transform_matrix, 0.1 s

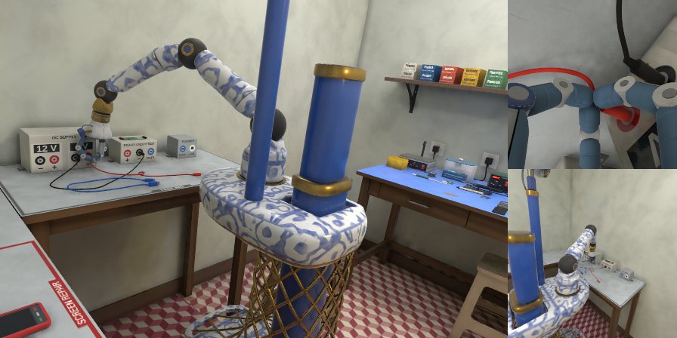R 566 336 39, 11 14 -98, 99 7 12, 1, tips 0 -7 135, 8 5 133, -9 2 133. Base. Camera -669 796 417, 67 -69 -27, -69 -71 12
matrix: -0.087 0.990 0.109 0.566 0.987 0.071 0.143 0.336 0.133 0.120 -0.984 0.039; gripper: 0.001; thumb: 0.000 -0.007 0.135; index: 0.008 0.005 0.133; middle: -0.009 0.002 0.133
base: 0.000 0.000 0.000

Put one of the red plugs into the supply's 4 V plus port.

matrix: -0.082 0.991 0.108 0.566 0.988 0.066 0.141 0.335 0.133 0.118 -0.984 0.038; gripper: 0.000; thumb: 0.000 -0.005 0.131; index: 0.005 0.003 0.130; middle: -0.007 0.004 0.131
base: 0.000 0.000 0.001
